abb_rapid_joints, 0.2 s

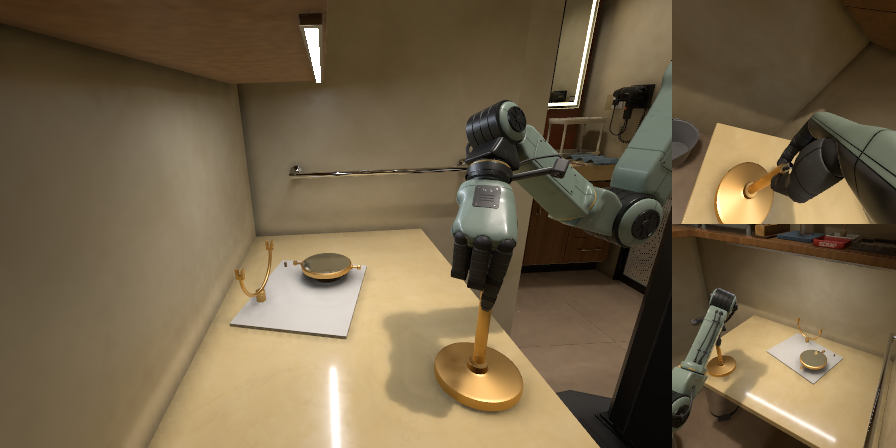R joints -1 17 111 30 -100 -40, 595 118 159, 2 2 -100, 60 80 3, 5, tips 20 38 149, 22 71 151, 8 53 84, -13 49 75. Torso joints 668. Base. Camera 886 499 426, -17 -93 -33, -98 19 -4
MoveAbsJ [-0.6,17.4,110.6,29.8,-100.1,-39.8], vmax, fine, tool0;
g_MoveTo 4.6;
Set_thumb [19.6,38.4,149.3];
Set_index [21.8,70.8,151.4];
Set_middle [8.0,53.4,84.4];
Set_ring [-13.5,49.5,74.9];
Set_torso [667.9];
Set_base [0.0,0.0,0.0];

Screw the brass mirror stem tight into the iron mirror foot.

MoveAbsJ [-0.6,17.4,110.7,29.8,-100.3,-39.7], vmax, fine, tool0;
g_MoveTo 10.6;
Set_thumb [21.6,33.4,149.3];
Set_index [20.8,75.8,151.4];
Set_middle [8.1,53.4,83.7];
Set_ring [-13.5,49.5,75.0];
